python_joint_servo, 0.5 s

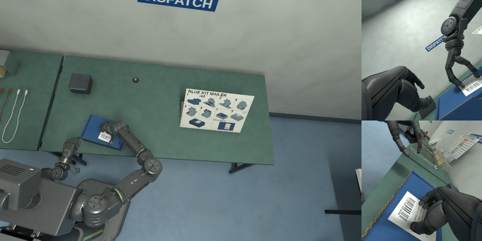R joints 55 34 -78 95 78 -50 -29, 470 -26 889, 0 0 -100, 16 99 0, 40, tips 13 13 104, 18 65 105, 3 66 106, -11 66 102, -23 68 92. L joints -11 33 -58 125 95 64 -87, 367 85 947, 82 -3 -58, -58 -4 -82, 12, tips 13 -22 104, 13 -57 105, 6 -37 62, -8 -34 55, -18 -33 50. Torso joints 801. Base. Camera 139 -413 2227, 38 -1 -93, 26 -96 12
right.servo_j([0.964, 0.594, -1.365, 1.652, 1.359, -0.871, -0.503])
right.gripper.move(0.040)
right.move_thumb(0.013, 0.013, 0.104)
right.move_index(0.018, 0.065, 0.105)
right.move_middle(0.003, 0.066, 0.106)
right.move_ring(-0.011, 0.066, 0.102)
right.move_little(-0.023, 0.068, 0.092)
left.servo_j([-0.194, 0.583, -1.014, 2.189, 1.664, 1.114, -1.524])
left.gripper.move(0.012)
left.move_thumb(0.013, -0.022, 0.104)
left.move_index(0.013, -0.057, 0.105)
left.move_middle(0.006, -0.037, 0.062)
left.move_ring(-0.008, -0.034, 0.055)
left.move_little(-0.018, -0.033, 0.050)
torso.move(0.801)
base.move(0.000, 0.000, 0.000)

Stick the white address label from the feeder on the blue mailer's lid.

right.servo_j([0.936, 0.656, -1.378, 1.825, 1.251, -0.875, -0.358])
right.move_thumb(0.012, 0.013, 0.105)
left.servo_j([-0.210, 0.622, -1.000, 2.222, 1.666, 1.120, -1.515])
left.gripper.move(0.013)
left.move_thumb(0.013, -0.021, 0.104)
left.move_index(0.012, -0.056, 0.105)
left.move_middle(0.005, -0.036, 0.061)
left.move_little(-0.017, -0.033, 0.050)
